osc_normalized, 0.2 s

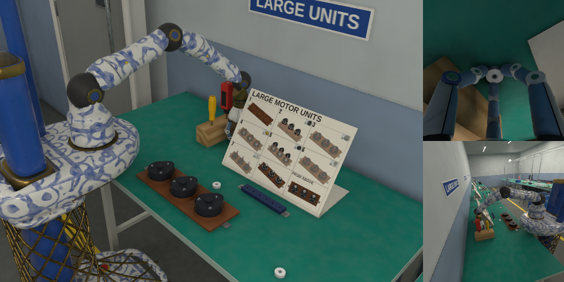R 617 -137 15, 0 0 -100, -87 -50 0, 25, tips 0 -19 147, 18 11 147, -18 11 147. Base. Camera -468 -1108 871, 59 62 -51, 72 -69 1

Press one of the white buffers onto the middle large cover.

[0.000, 0.000, 0.000, 0.000, 0.000, 0.000, 0.86, 0.000, 0.012, -0.009, -0.004, 0.004, -0.009, 0.002, 0.006, -0.005, 0.000, 0.000, 0.000]
